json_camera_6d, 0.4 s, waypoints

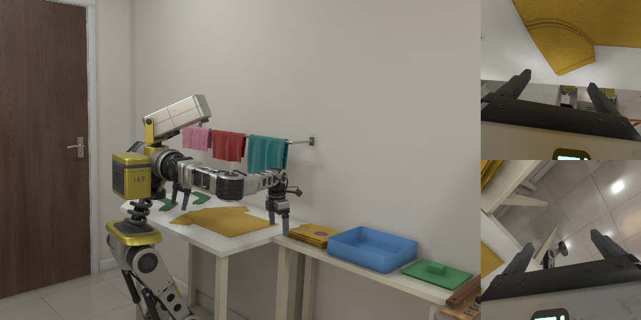R 149 261 1664, 6 97 25, 35 21 -91, 110. L -304 221 2098, -21 98 4, 55 15 -82, 110. Base. Camera 649, 4 -99 -16
{"right": {"position": [0.149, 0.261, 1.664], "rotation": [0.933, -0.148, 0.329, 0.355, 0.214, -0.910], "gripper": 0.110}, "left": {"position": [-0.304, 0.221, 2.098], "rotation": [0.807, 0.148, 0.571, 0.553, 0.149, -0.820], "gripper": 0.110}, "base": [0.000, 0.000, 0.000]}

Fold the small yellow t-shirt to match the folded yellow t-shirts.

{"right": {"position": [0.092, 0.278, 1.761], "rotation": [0.888, -0.188, 0.419, 0.456, 0.248, -0.855], "gripper": 0.110}, "left": {"position": [-0.303, 0.221, 2.098], "rotation": [0.808, 0.147, 0.571, 0.553, 0.149, -0.820], "gripper": 0.110}, "base": [0.000, 0.000, 0.000]}
